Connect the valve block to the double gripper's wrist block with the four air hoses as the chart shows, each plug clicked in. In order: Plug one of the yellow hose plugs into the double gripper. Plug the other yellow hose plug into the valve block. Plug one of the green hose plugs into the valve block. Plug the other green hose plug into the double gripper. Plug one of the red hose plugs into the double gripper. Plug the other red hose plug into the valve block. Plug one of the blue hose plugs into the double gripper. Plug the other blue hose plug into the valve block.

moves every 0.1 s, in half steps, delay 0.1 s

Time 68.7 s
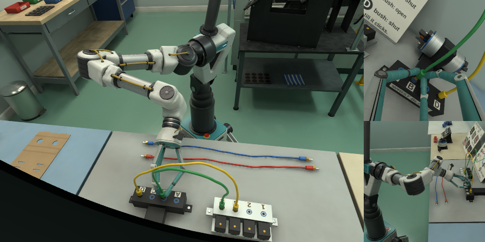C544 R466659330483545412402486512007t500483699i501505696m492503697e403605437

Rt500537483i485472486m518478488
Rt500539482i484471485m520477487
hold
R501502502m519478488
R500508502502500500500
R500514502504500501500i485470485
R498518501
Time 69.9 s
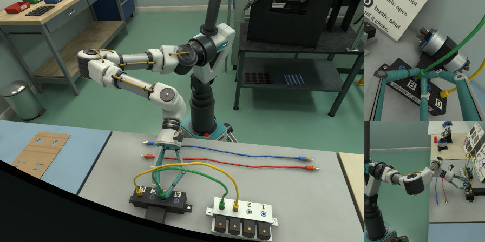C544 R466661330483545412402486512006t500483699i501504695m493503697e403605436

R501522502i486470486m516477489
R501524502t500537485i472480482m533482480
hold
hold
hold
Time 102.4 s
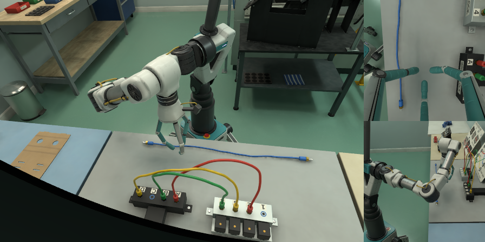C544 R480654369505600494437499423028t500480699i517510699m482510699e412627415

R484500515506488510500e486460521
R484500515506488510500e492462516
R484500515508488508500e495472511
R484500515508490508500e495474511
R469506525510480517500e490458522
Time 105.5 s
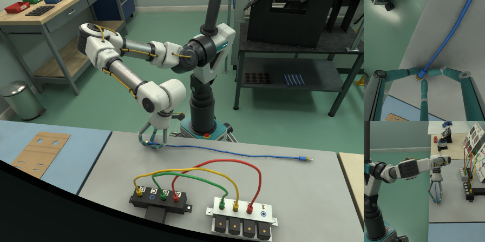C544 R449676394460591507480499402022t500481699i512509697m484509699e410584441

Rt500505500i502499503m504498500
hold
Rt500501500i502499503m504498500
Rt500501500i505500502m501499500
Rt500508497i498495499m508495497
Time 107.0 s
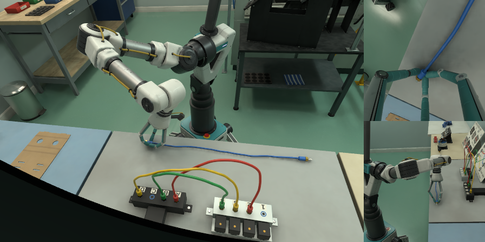C544 R448676394460591507480499402008t500484699i504507696m494506697e410584442

R501472502t500514496m500492499
Rt500516495
Rt500516494i498490497
Ri499490497m499492499
hold
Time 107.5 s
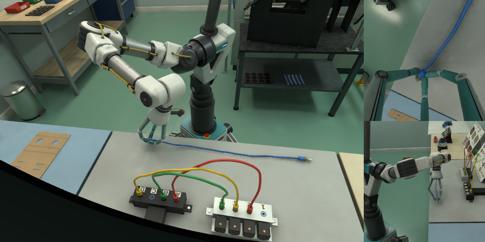C544 R449671394460591507481499402009t500483700i505506697m493505698e410582443

Rt500514496
R500492498499504496500t501522492i491484494m507487496
R500484492498508491500t501528489i485480490m513482492
R503468478495518480500t501529488
R505452462489530468500i486480490
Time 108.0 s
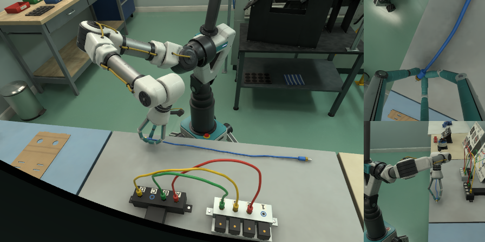C544 R449670393461592508479499402008t500484699i503505696m493505698e410583444

R507440448482542456500i487480490
R507434440476550447500
R505434437471554441500t501531487i485478489m514481491
R505440437466556440500t501534485i482476486m517479488
R505450439459556442500t501536484i478474484m521476486
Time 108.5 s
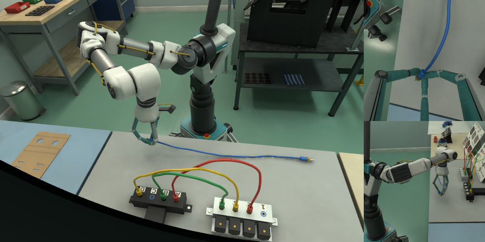C544 R452661383490599503454498411007t500484699i503505696m493505697e404586453

R506460442454556445500t501535484i477473482m522475485
R507468446451554449500t501528489i486477489m513480491
R507476446448556452500t501526490i490479491m509482493
R507482446445556457500i493479492
R509488447441560463500t500529488e475572576
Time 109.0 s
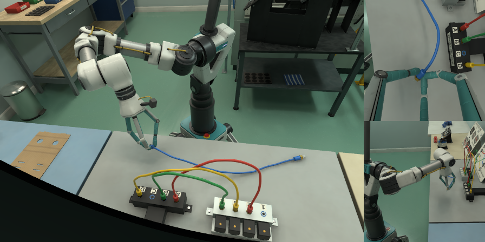C544 R455653369522593472424498435007t500483699i501504695m493503697e397596469

R511492447440560468500t500534486i489477490m513481491e475580558
R514496446439562472500t500536484i486475488m517479489e481568536
R515502442441564479500t500531487i490477490m513481491e485554502
R517506438444566486500t500533486i486474488m517478489e488546456
R516510430447564489500t500536484i483472485m520476486e493544412
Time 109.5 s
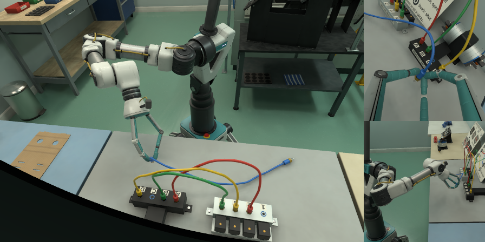C544 R456651356520572433405498469006t500483699i501504695m493503697e393608480

R512512420452558494500e502530379
R506514419462546497500i484472486m520476487e509520374
R501518424471532499500i485472486
R497518437482520500500
R495516455i486472486m519477487
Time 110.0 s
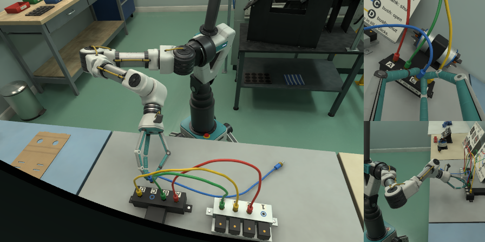C544 R457654339493546411400500508006t500483699i501504695m493503697e393614461

R497512472t500530488i493478492m511480492
Rt500527489i496480494m509482493
hold
Rt500530488
Rt500532487m509483493
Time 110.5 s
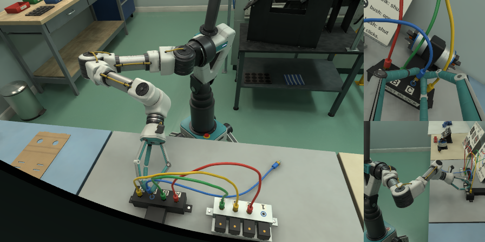C544 R456656332489542410401500513007t500482699i501503695m492503697e394615454

hold
Rt500531488
hold
R501498502499500504500
R501502502498500508500
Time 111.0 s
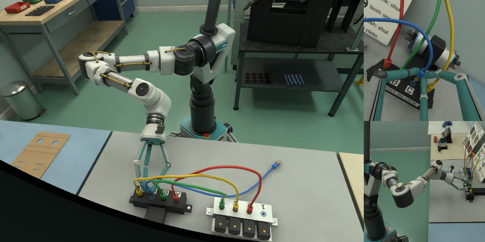C544 R456656332488542410401500513007t500482699i501504695m492503697e394615454

R503508503495500513500
R505512503494500517500
R505514503494500515500
R503512503495500511500
R501512504i496481495
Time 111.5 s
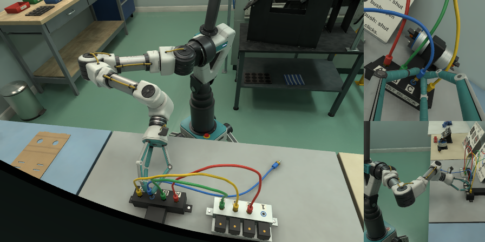C544 R456658332486538409401492512007t500482699i501504695m492503697e395615451

R501510504
hold
hold
Rt500533486i493479492m512481491
Rt500537484i489476490m516478489
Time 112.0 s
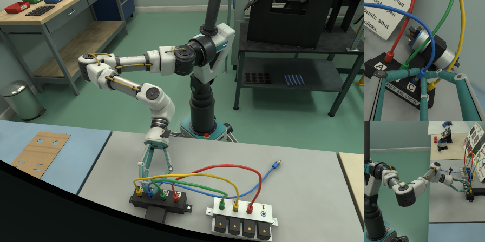C544 R456660332484537408401490513007t500483699i501504695m493503697e395615450

Rt500539482i486474487m520476486
Rt500538483
Ri486473487
R500502502504500499500i487473488
R500506500508502500500
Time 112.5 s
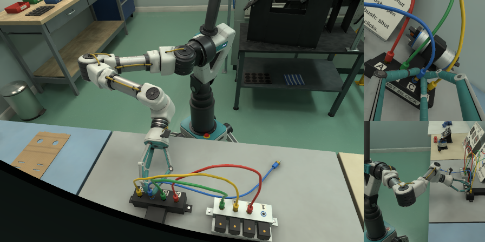C544 R456660332484537408401490513006t500483699i501504695m493503697e395615450

R500510500515502500500
R498514500516502500500i488473488m518476487
R496518501515502500500
R495518503
R495520505
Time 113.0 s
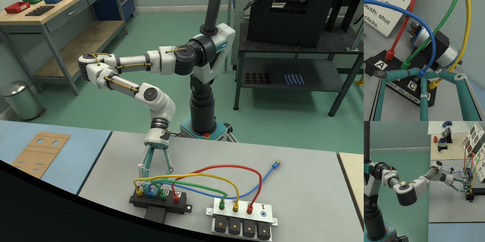C544 R456661332484543411401489513006t500483699i501503695m493503697e396615448

R497520503
R497522503i489473489m516475488
R500522502t500536485i472482483m533482479
R500524502
hold
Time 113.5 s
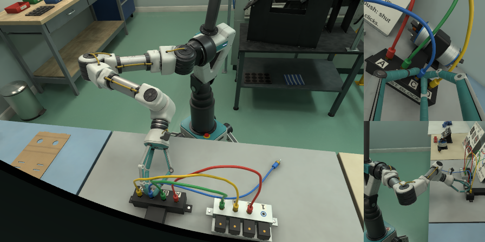C544 R456663332484544412401490513006t500483699i502504695m494503697e396615448

R498516501i473480483
hold
hold
R498504501
R498496501
R498490501
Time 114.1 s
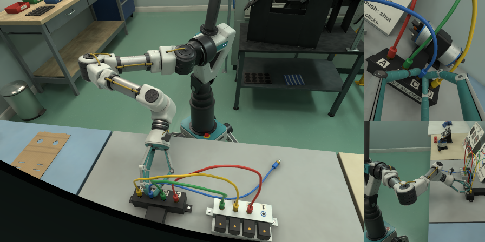C544 R457663332484544412401490513006t500484698i502505695m495505697e396615447

R498488501
hold
hold
hold
R497492503t500526490i480484488m526484485
